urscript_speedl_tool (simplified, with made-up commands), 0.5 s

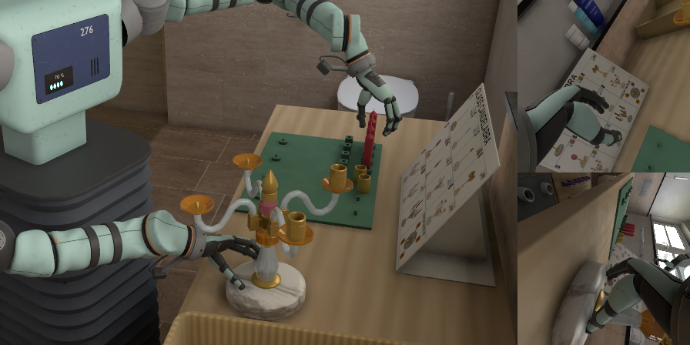R 1 783 1038, 74 59 -32, 44 -8 89, 80, tips 2 -6 103, 13 88 104, 3 85 105. L 257 584 1284, 0 100 -1, -81 0 58, 43, tips 13 -11 105, 20 -67 105, 6 -67 106. Base. Camera 818, 1 48 88, 100 -2 0

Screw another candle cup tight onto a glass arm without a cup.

right: speedl(in_tool([0.000, 0.001, 0.000, 0.00, 0.00, 0.00]), a=5)
right: rq_move(7)
right: set_thumb([0.000, 0.000, 0.000])
right: set_index([0.000, 0.000, 0.000])
right: set_middle([0.000, 0.000, 0.000])
left: speedl(in_tool([-0.138, 0.069, 0.124, 0.01, 0.00, -0.72]), a=5)
left: rq_move(117)
left: set_thumb([0.000, 0.000, 0.000])
left: set_index([0.000, 0.000, 0.000])
left: set_middle([0.000, 0.000, 0.000])
set_base([0.000, 0.000, 0.000])
